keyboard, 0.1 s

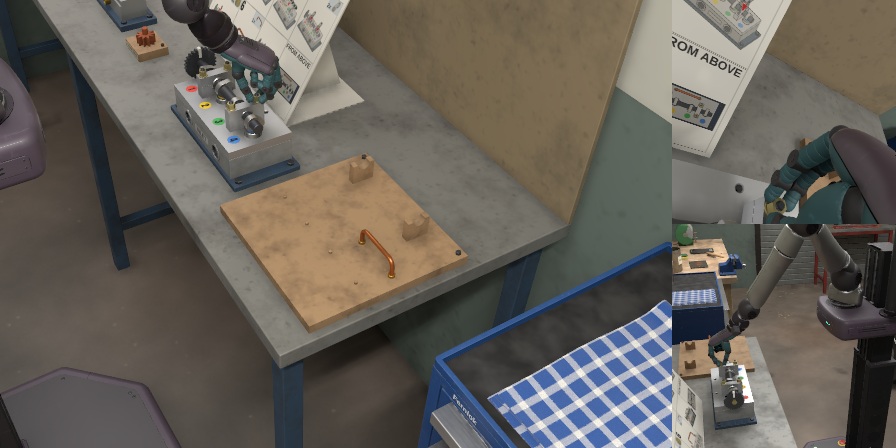R -121 855 1247, -1 100 0, 98 1 22, 5, tips 13 36 124, 24 55 125, 6 56 125, -10 42 59, -22 41 53. Base. Camera 971, 2 69 73, 100 -3 0

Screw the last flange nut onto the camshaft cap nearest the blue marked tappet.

> d1 w1 e11 x5 thumb 1 -4 2 index 1 3 1 middle 0 2 1
